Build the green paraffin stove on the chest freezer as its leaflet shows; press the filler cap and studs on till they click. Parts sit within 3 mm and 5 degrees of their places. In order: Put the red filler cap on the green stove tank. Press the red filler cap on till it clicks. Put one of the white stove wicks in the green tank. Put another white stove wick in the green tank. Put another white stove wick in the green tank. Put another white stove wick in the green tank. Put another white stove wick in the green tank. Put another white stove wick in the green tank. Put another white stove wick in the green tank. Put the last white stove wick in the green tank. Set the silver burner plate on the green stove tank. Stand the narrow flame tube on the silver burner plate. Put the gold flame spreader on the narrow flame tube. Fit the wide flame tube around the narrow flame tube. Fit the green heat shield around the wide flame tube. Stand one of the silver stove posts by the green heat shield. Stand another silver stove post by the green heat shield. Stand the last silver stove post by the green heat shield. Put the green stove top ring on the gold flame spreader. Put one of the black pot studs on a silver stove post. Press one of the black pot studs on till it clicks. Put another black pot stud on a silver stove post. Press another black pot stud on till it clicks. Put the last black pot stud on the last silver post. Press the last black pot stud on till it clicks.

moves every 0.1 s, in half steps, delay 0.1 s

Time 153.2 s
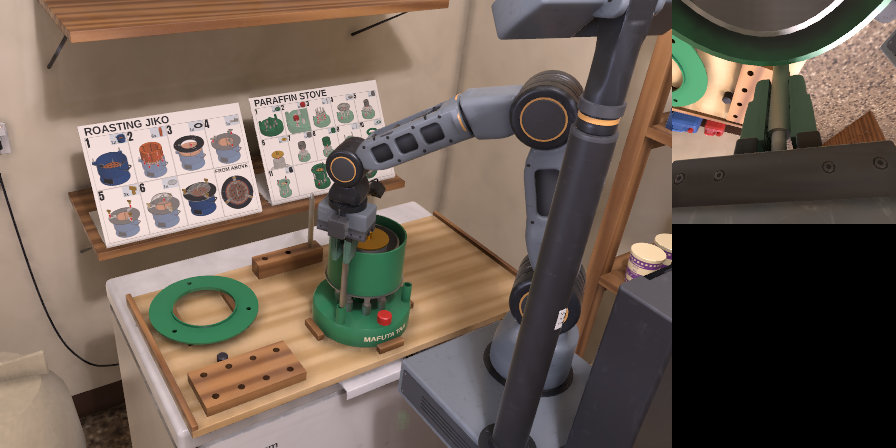C531 R514674506499600501591501459012e583585477

R499566501
R500578503
R495502506499500499500
R495502506
hold
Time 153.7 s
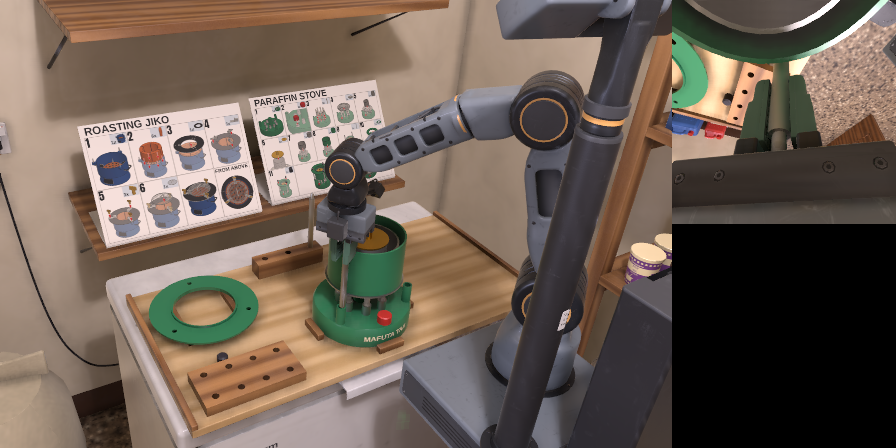C531 R512673507500600502591501459012e582586477

hold
R500504500500500500500
R500500500
R500494500
R501488499
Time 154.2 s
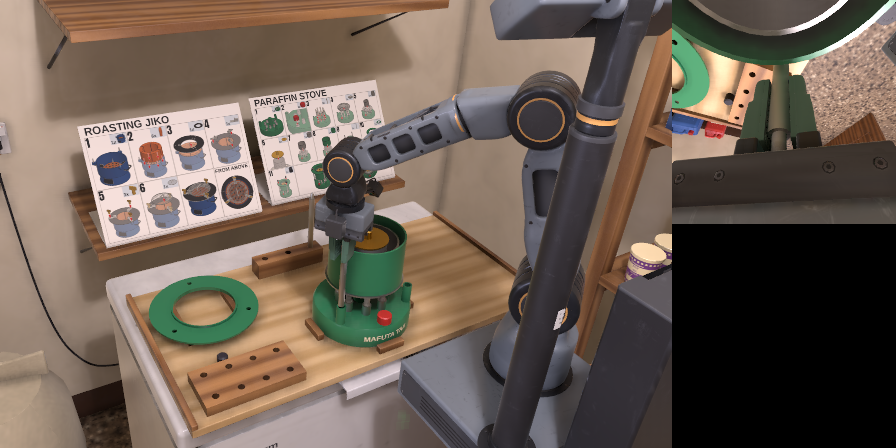C531 R513674507500600501591500458012e582586477

R506486497499498501500
R507494495
R504508498
R500514500
hold
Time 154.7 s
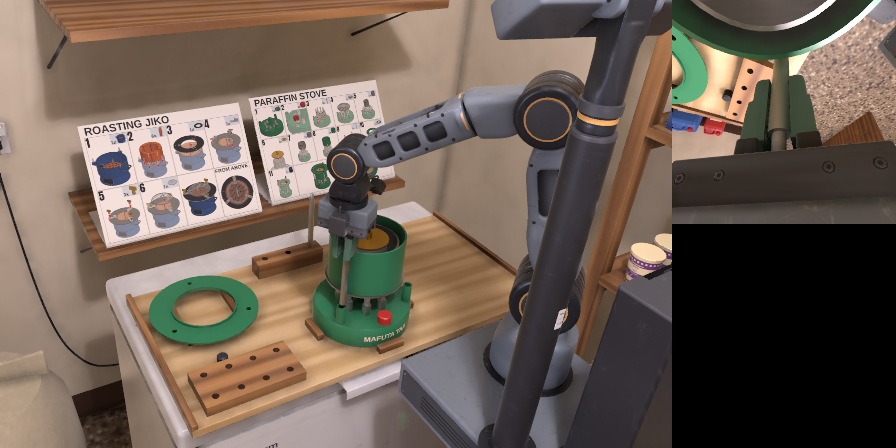C531 R514673506500600501591501459012e584585477

hold
hold
hold
R497502500
R497508500
R499512501
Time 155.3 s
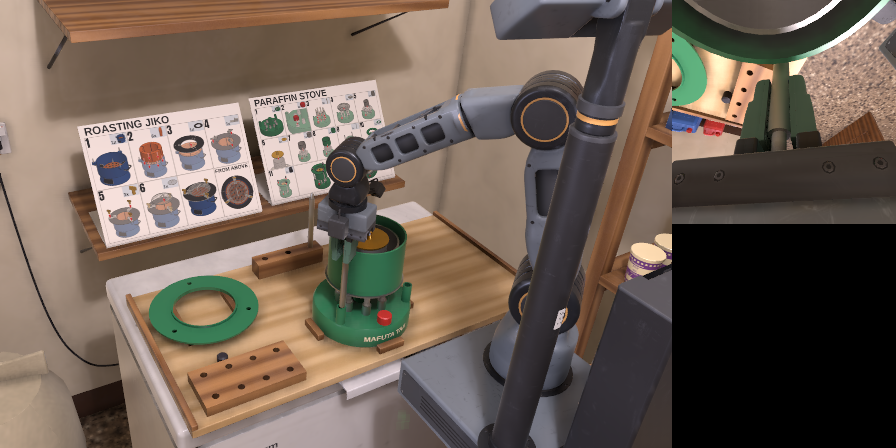C531 R513674506500600501591501459012e583586477

hold
hold
hold
R500510500
R500522500
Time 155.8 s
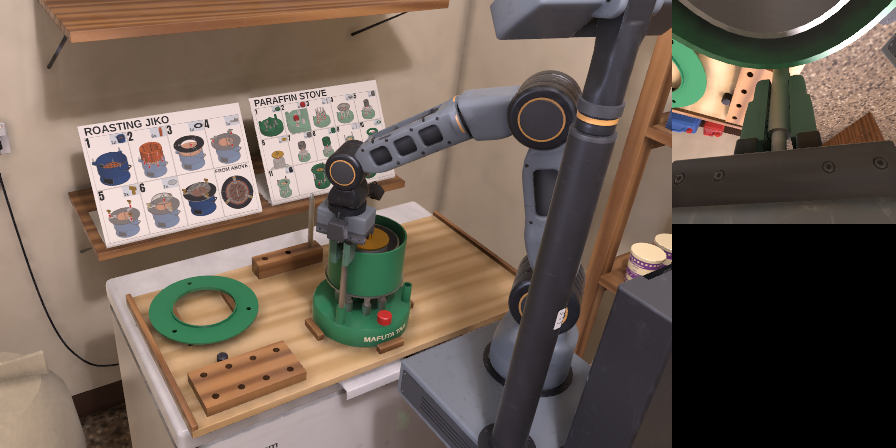C531 R513675506500600501591501459012e582586477

R500530500
R501530501
R501526501
R500522500
R500514500
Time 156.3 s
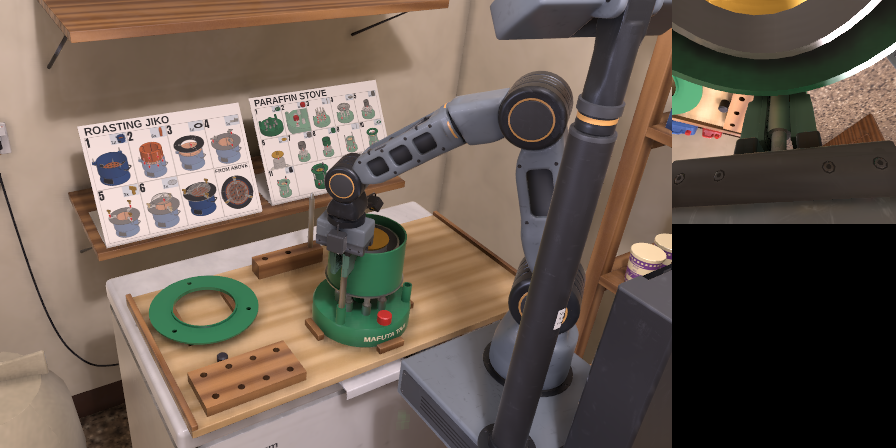C531 R513682506499600501591501459012e579587479

hold
hold
hold
R500500500500500500510
R500500500500500500508
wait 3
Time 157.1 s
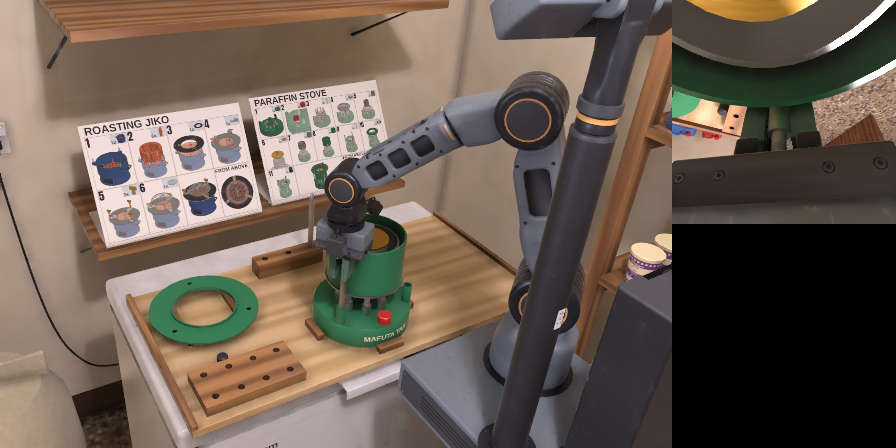C531 R513684506500600501591501459014e578587479

hold
R500496500
R500484500
R500468500
R500450500
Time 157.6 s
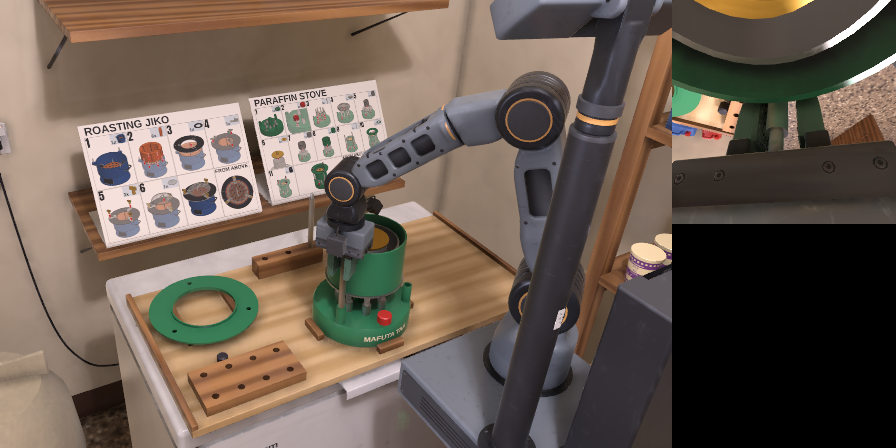C531 R513681506500600501591501459020e580586478

R499434501
R499428501
R499432507500498500510
R491454536500486500500
R486480568499474499500
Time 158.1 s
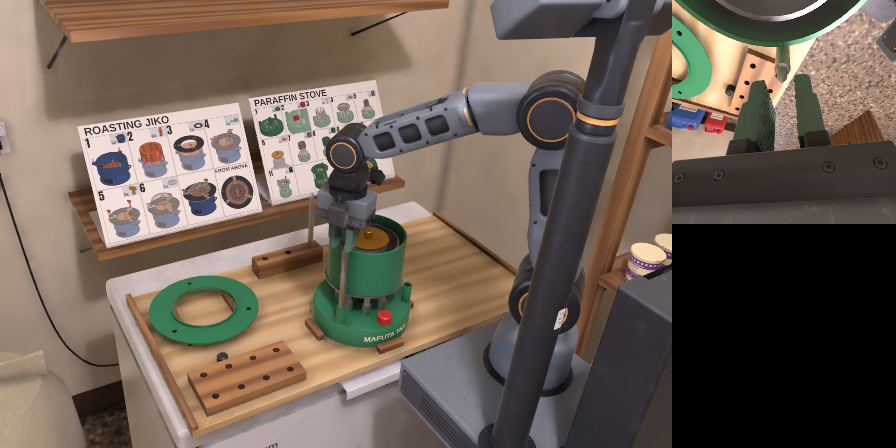C531 R513664508499600501592501461020e585585476

R481498588499468499500
R480506596500466500500
R481508594500464500500
R481508594501464499500
R480508596503464500500
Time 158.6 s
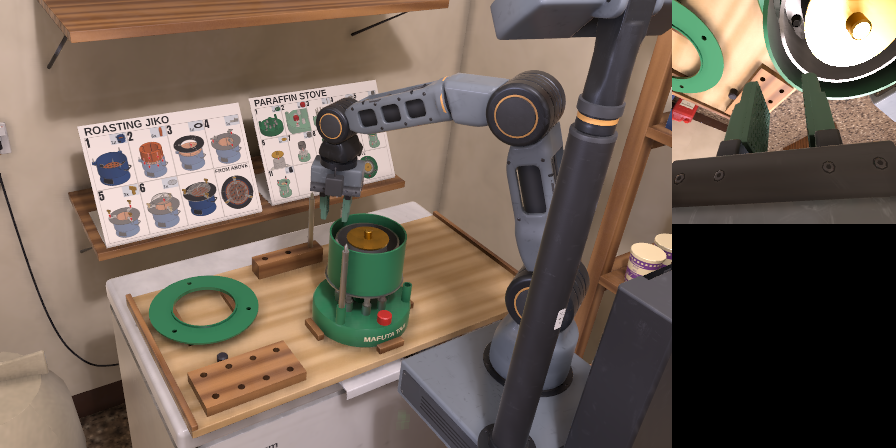C531 R508664532500600499600500491030e574590488

R480508596501464501500
R480508596500464500500
R480510596500464500500
R479524593501464501500
R481538591501466501500
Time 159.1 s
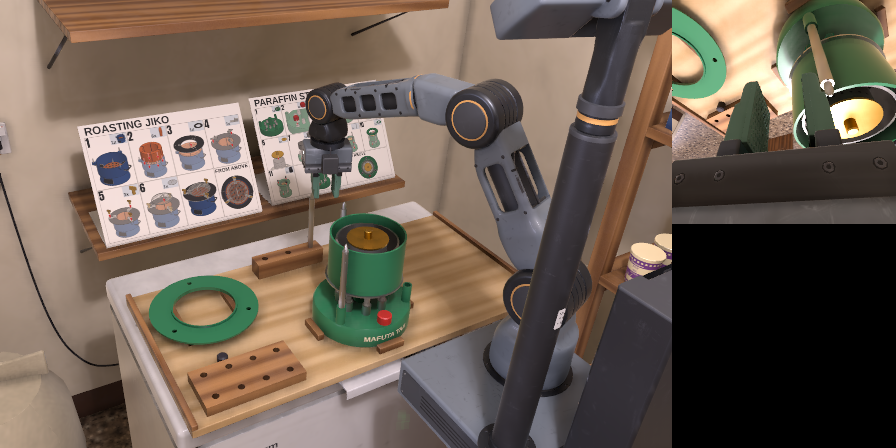C531 R503666557500600499597500525030e563601504

R482544587500468500500
R482542579500470500500
R487532559503476500500
R492522539503484500500
R496510519
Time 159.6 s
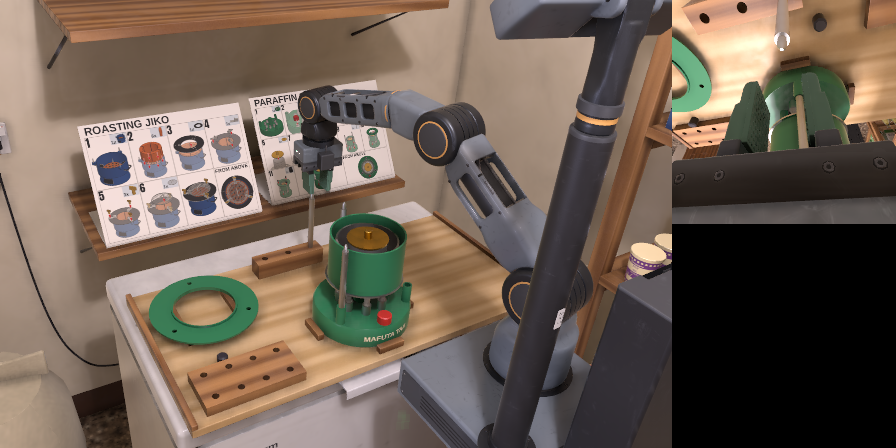C531 R498676577501600500587500550030e555616517

hold
hold
hold
R500512500
R500524500
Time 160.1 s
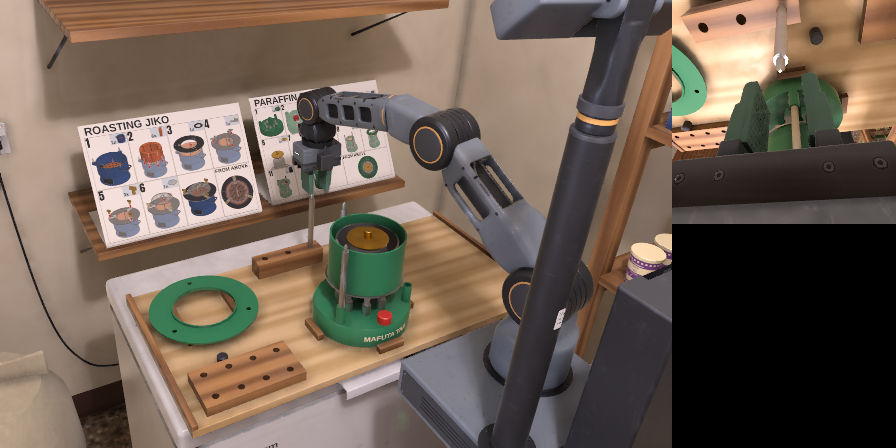C531 R498677579500600500586500551030e555616517

R500538500499500501500
R500546500
R500550500
R500548500
R501542499
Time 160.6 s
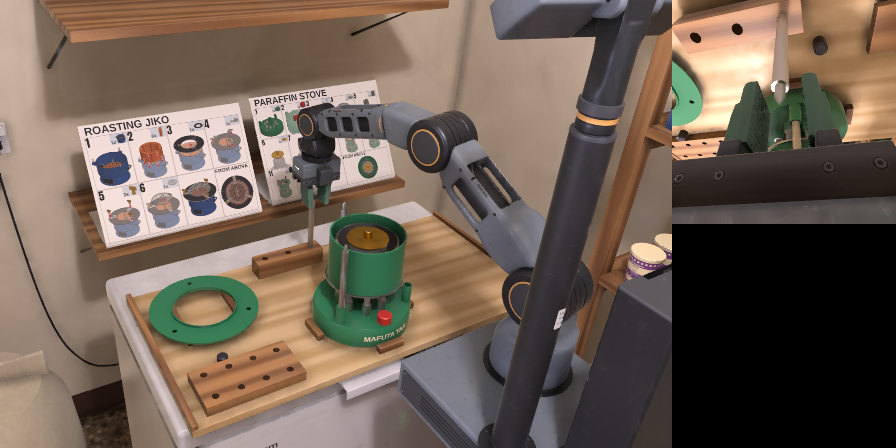C531 R498688579500600499586501551030e554619519

R500530500
R500514500
hold
hold
R500500500500500500470
hold
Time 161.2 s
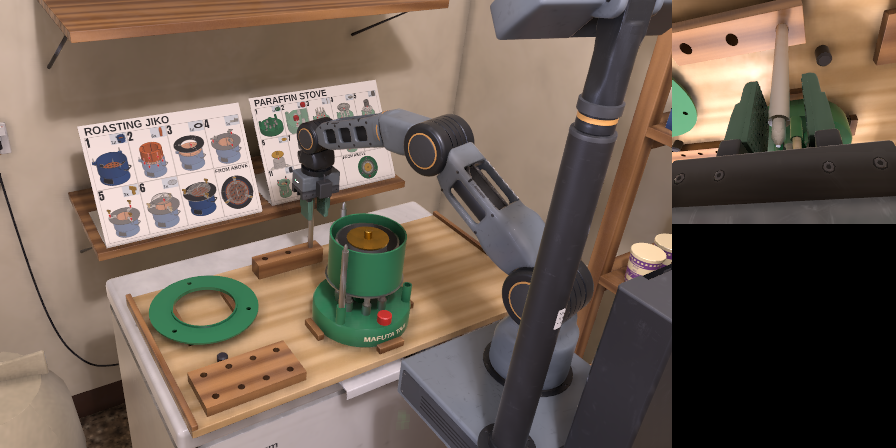C531 R498694579500600499586501551030e553620519

hold
hold
hold
hold
hold
hold
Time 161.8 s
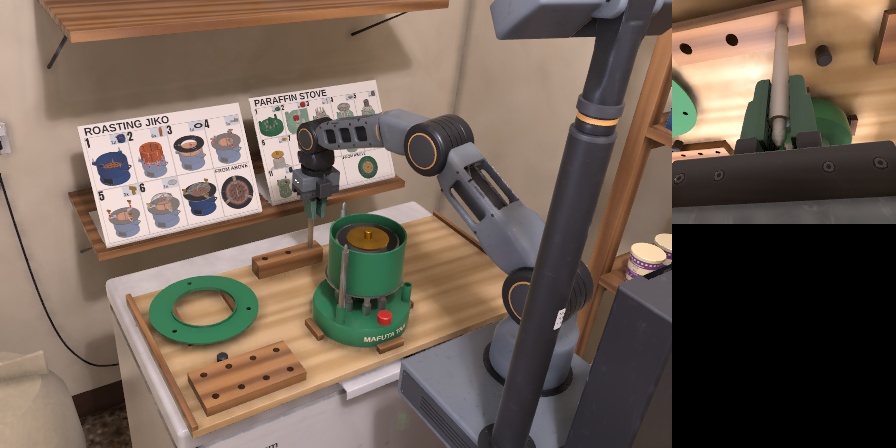C531 R498694579500600500586500551012e553620519

R500496500
R500484500
R500466500
R500446500
R501432499500498500500
R512424490500494500500
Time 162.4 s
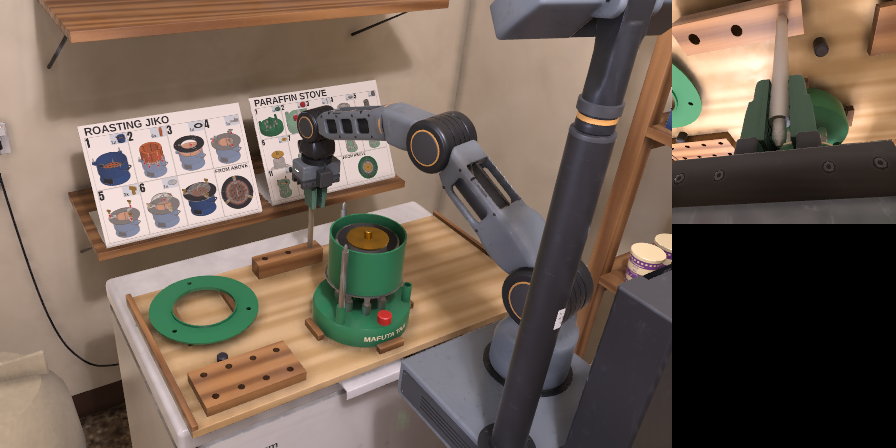C531 R498683579500600500586500552012e555617518

R526420478500488500500
R541420464500482500500
R549422456500478500500
R553424451500476500500
R555422450499474499500
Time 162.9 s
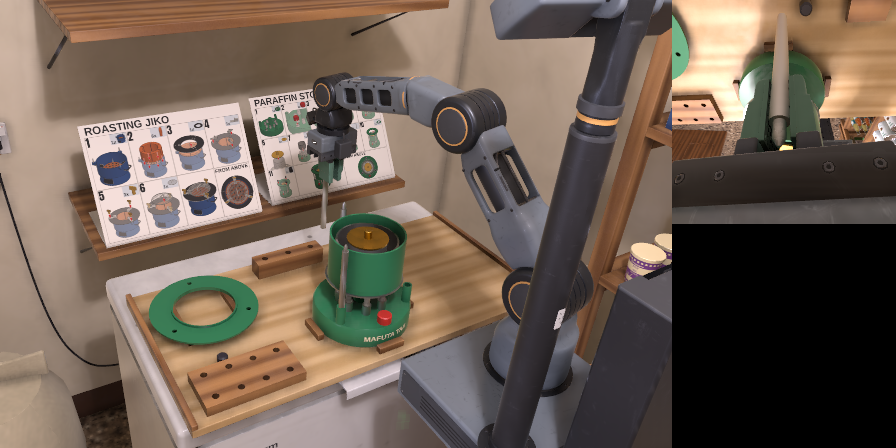C531 R509662569499600500576501565012e565601507

R555422450499474499500
R553424451500476500500
R553422451500476500500
R556426451500474497500
R563446444500470497500
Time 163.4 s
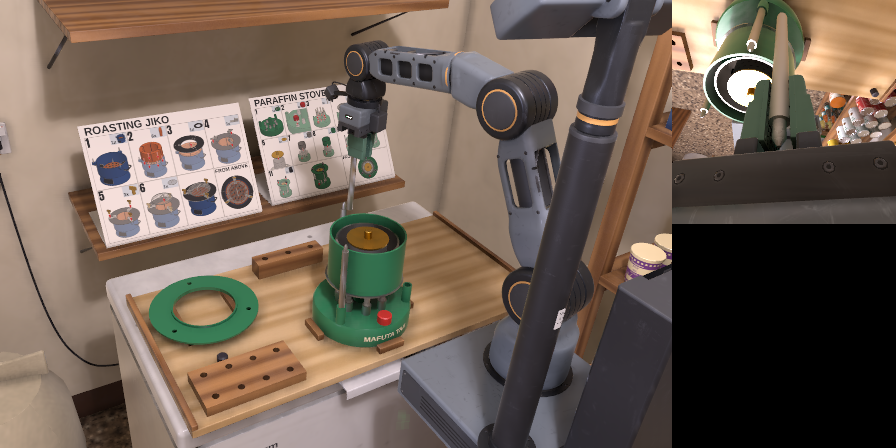C531 R522643557499600500560500580012e577591495

R571464435499468499500
R578478431500466500500
R578486431500464500500
R578490431499464499500
R574496432499466499500
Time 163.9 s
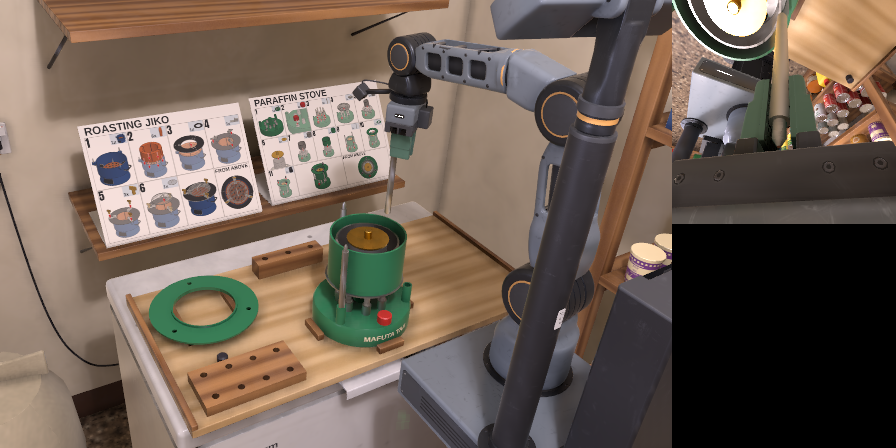C531 R544635537500600500529500596012e597584471

R556528448499474499500
R533564470499484499500
R514592488499492499500
R506600497
R501598499
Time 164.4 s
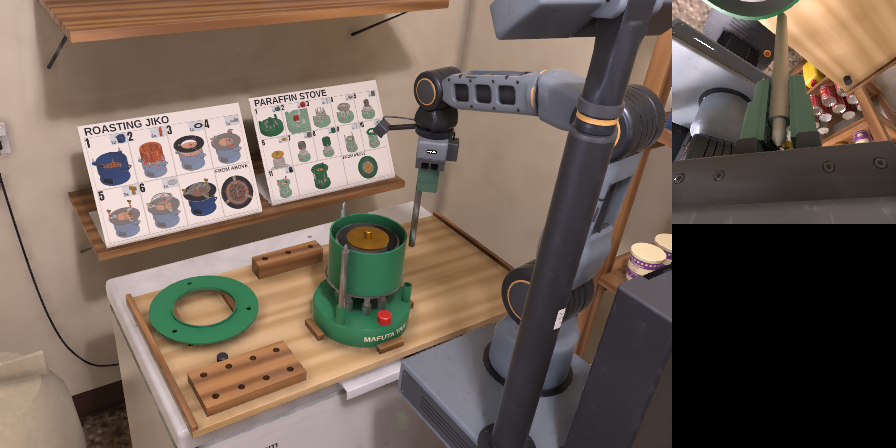C531 R553650529500600499516500599012e603584464

R500590500
R500570500
R500546500
R500522500
hold
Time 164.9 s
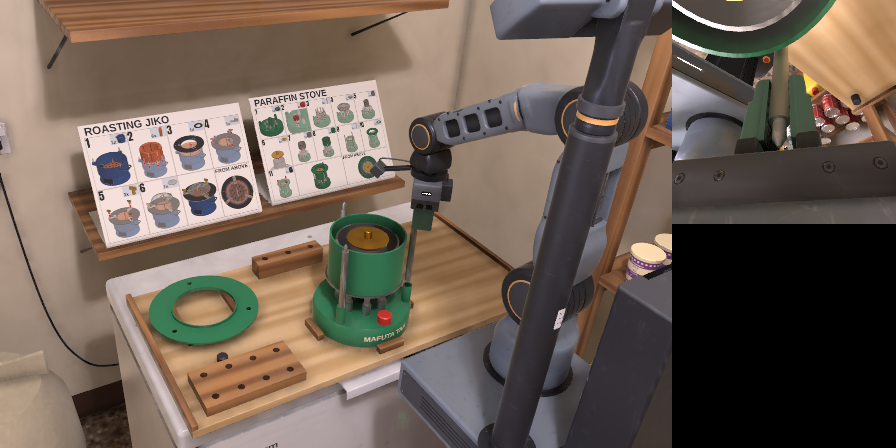C531 R552669529500600500516500599012e599584469

hold
hold
R503506500
R503514500
R501516501
R501514501
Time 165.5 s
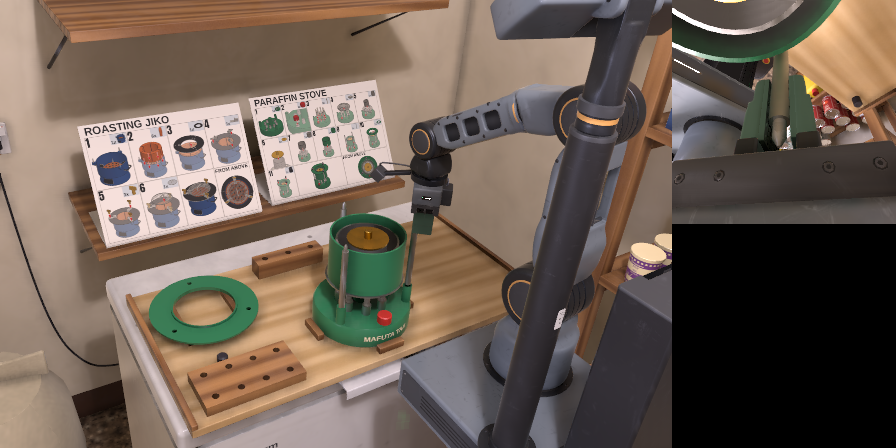C531 R553672529500600500516500599012e599584470

R500508500
R500502500
hold
hold
R500510500
R500520500
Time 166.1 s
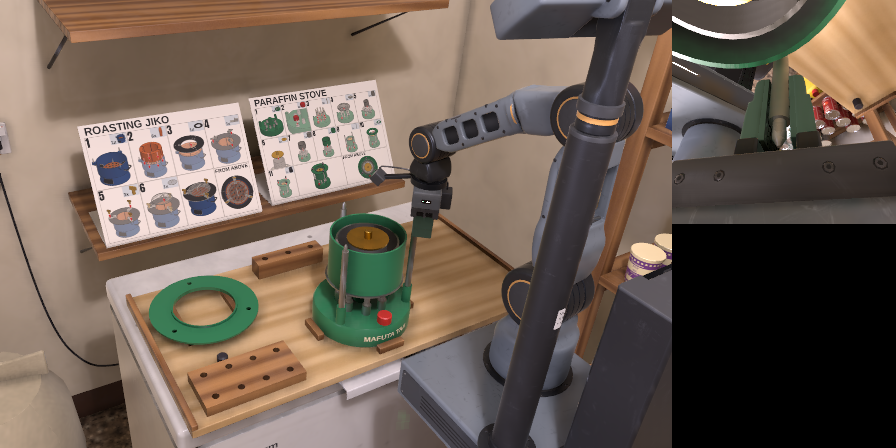C531 R553673530500600500516500599012e598584471

R500528500
R501530499
R501528499
R500522500
R500514500
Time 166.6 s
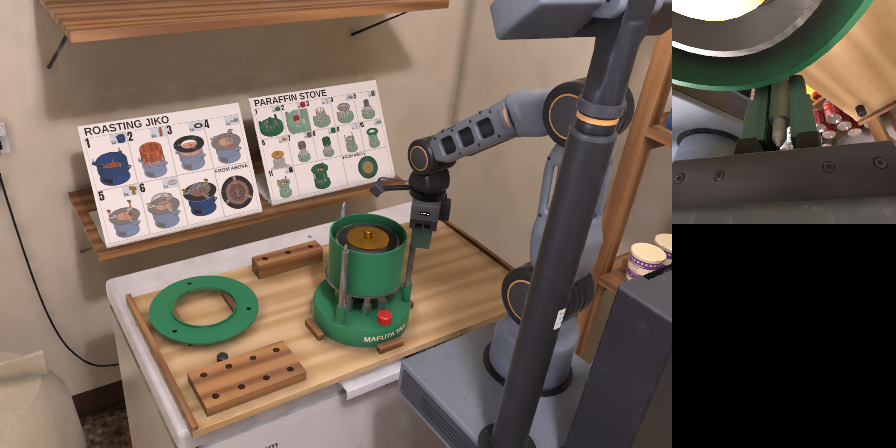C531 R553681529500600500516500599012e595584474

hold
hold
R500500500501500499510
R500500500500500500508
R500500500500500500500
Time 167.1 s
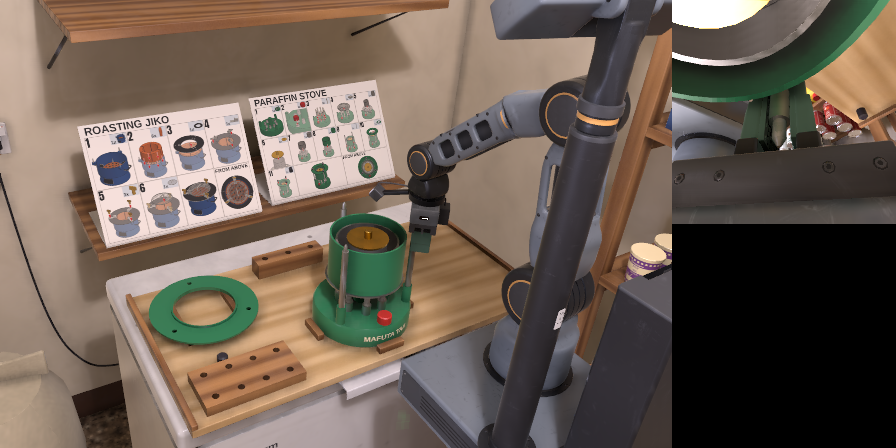C531 R553682529501600500516500599013e595584474

hold
R500496500
R500482500
R500466500
R500448500
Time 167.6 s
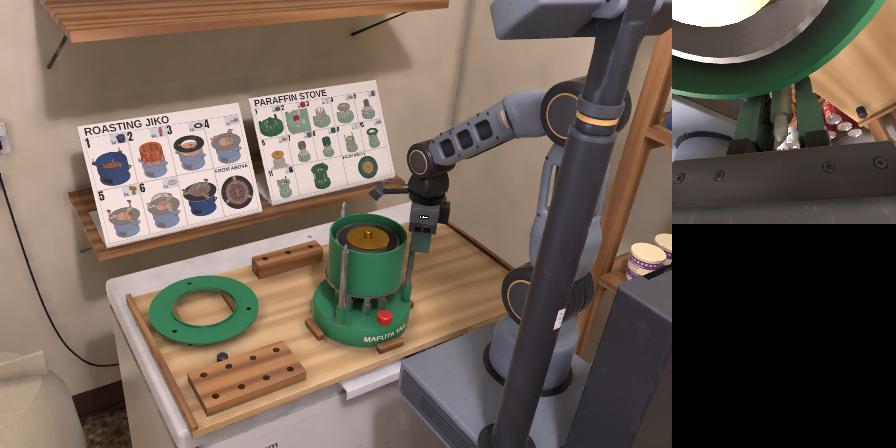C531 R553679529501600500516500599020e597584472

R497434500500500500540
R486434498500498500540
R467444491500498500540
R436470484500496500540
R409494478500492500540
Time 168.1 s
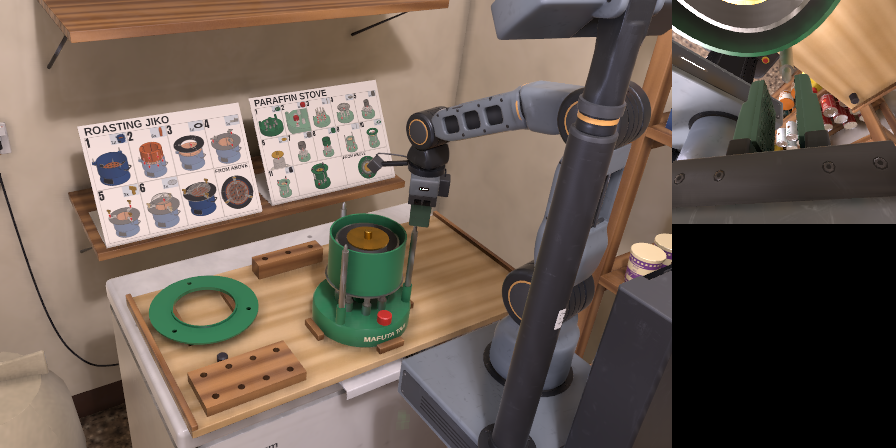C531 R548663528500600501515499599020e599584469

R394506476500492500540
R394508476499492501540
R396508474499492501540
R396508474499492501538
R399508474500492500500
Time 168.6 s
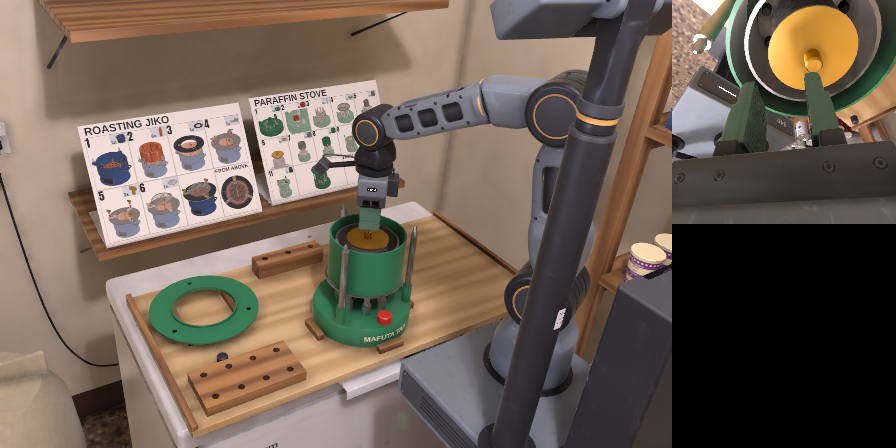C531 R520664521501600500507500600043e584586479

R407510477501492501500
R420520480500494503500
R429532483499496501500
R429548483499494501500
R426562483
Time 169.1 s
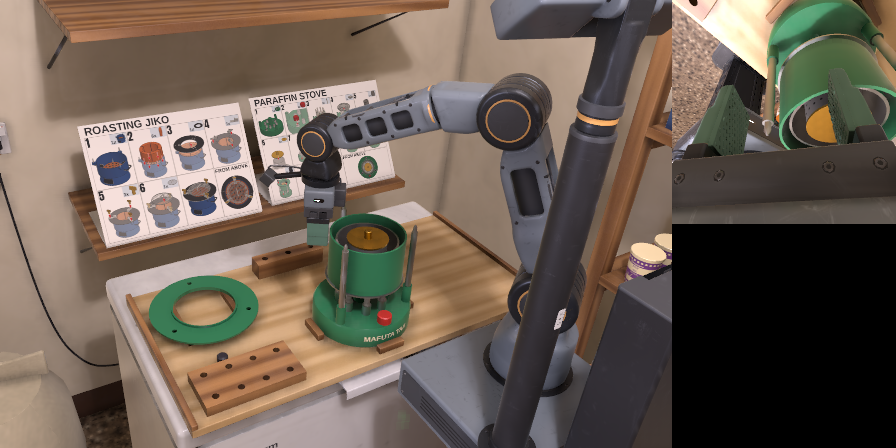C531 R497670516501600500502500600068e567591484

R424570482500494500500
R423574480501494501500
R423574480500494503500
R423574480499494501500
R423574483500494500500
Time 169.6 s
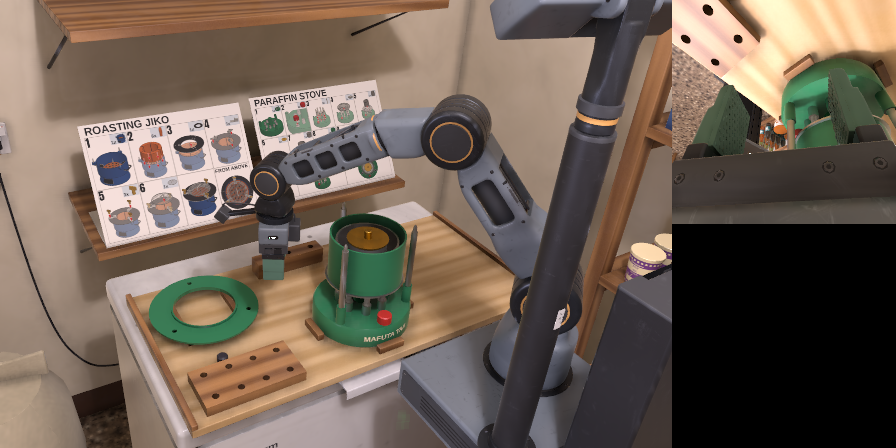C531 R477688510500600500496500600068e547605487

R423574483501494501500
R423574480500494503500
R424574482499494501500
R426572483500494500500
R433566484501494501500
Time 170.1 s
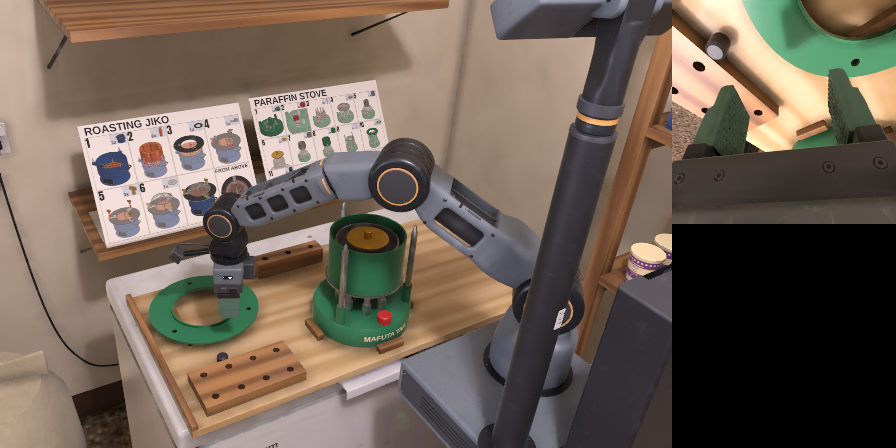C531 R456708505501600500490500600068e529628487

R449552488500496503500
R466534493
R483516498
R496504499500498500500
R500500500
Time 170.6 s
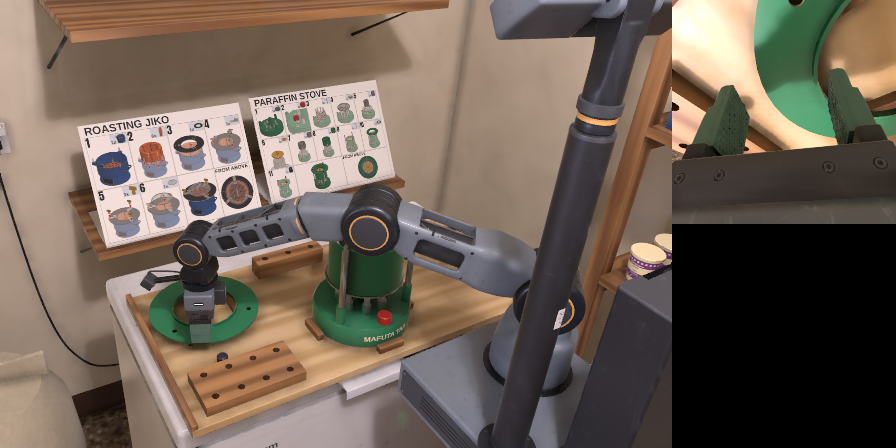C531 R445718503500600500488500599068e524642486

hold
R499502501
R496514507
R495526512499502501500
R497536509
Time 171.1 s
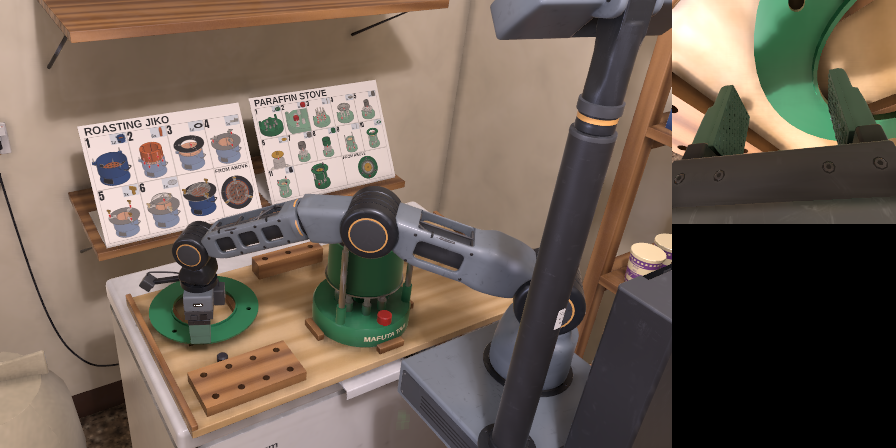C531 R445720504500600500487500599068e523645487

R500534503
R501522501
hold
hold
R500500500500500500460
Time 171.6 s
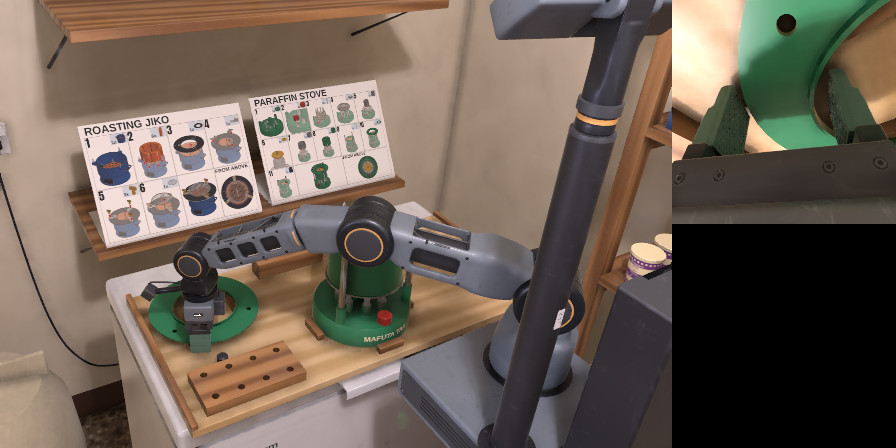C531 R445726505500600500488500599068e523648487

R500500500500500500460
R500500500500500500460
hold
hold
R500500500500500500460
R500500500500500500460
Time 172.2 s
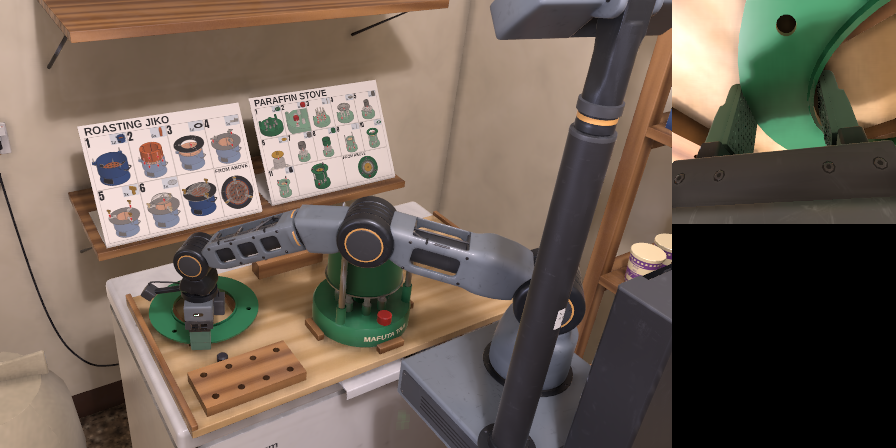C531 R445726505500600500488500599051e523648487

R500500500500500500490
R500496500500500500490
R501484499500500500490
R503464500
R517440502
R533422503503500500500
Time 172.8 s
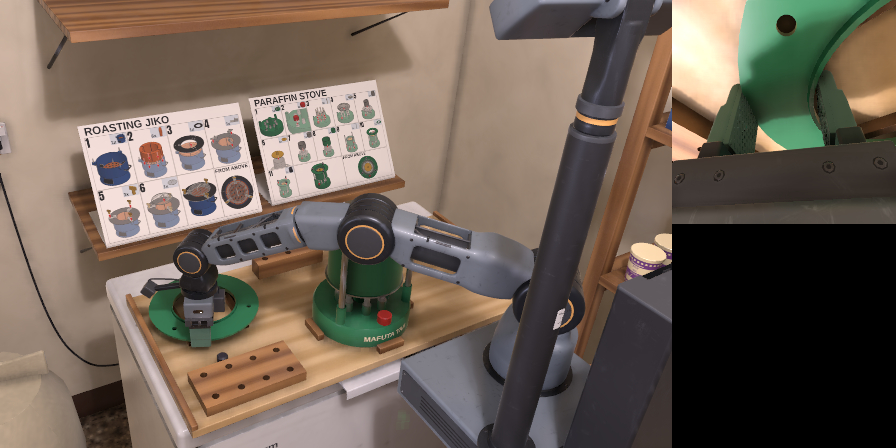C531 R445721504500600499488501599050e524641487

R547410502
R554408504
R557410504
R558410502
R558410502
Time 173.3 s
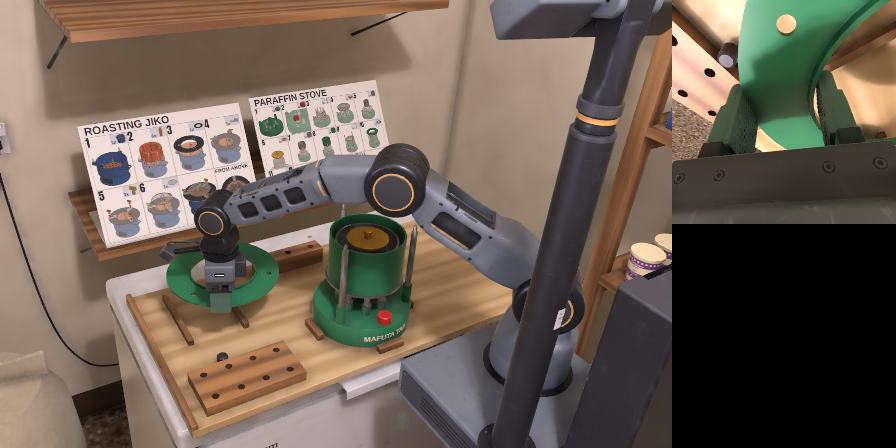C531 R459698505499600500488500599050e537615486

R558410502
R557410504
R560412503
R571426503
R584442504
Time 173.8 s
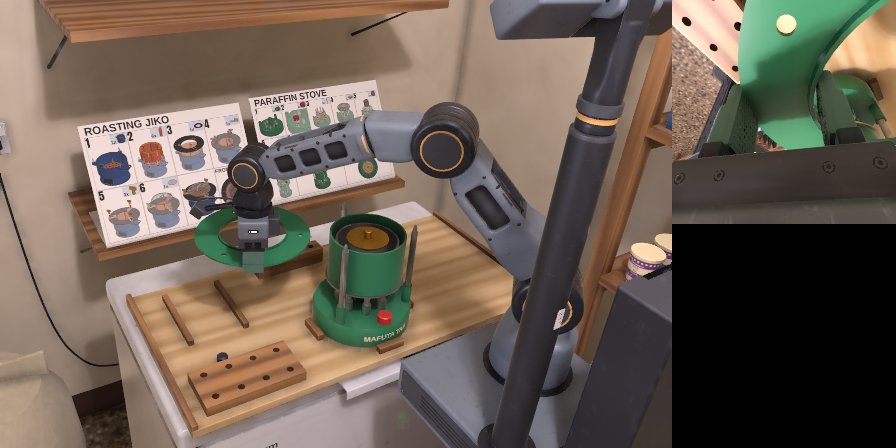C531 R475674506499600500488500599050e555598483

R595458504
R602470505
R604480506
R604484506
R605486505
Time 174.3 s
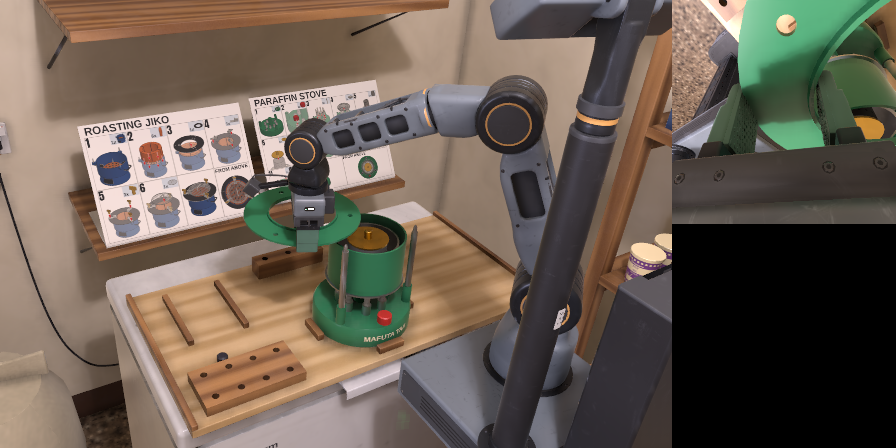C531 R498666507499600500488500599050e574588479

R605488505
R602490505
R589494504
R557510504
R526524502
